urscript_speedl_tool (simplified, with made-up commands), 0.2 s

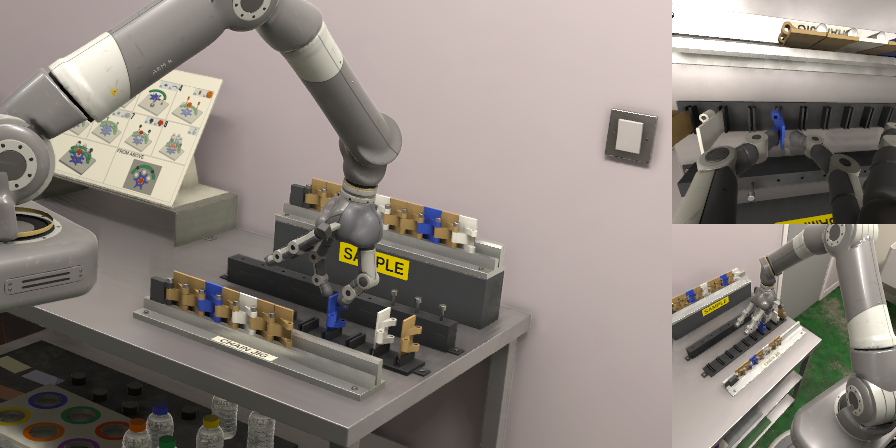R 53 677 1829, -13 99 9, -81 -16 56, 14, tips 0 -20 175, 30 125 157, 0 17 178, -30 125 157. Base. Camera 775, 2 29 96, 100 -8 0

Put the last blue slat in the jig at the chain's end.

speedl(in_tool([-0.001, 0.002, 0.008, 0.00, 0.00, -0.02]), a=5)
rq_move(244)
set_thumb([0.000, 0.005, 0.000])
set_index([0.000, 0.000, 0.000])
set_middle([0.000, -0.009, 0.003])
set_ring([0.000, 0.000, 0.000])
set_base([0.000, 0.000, 0.00])
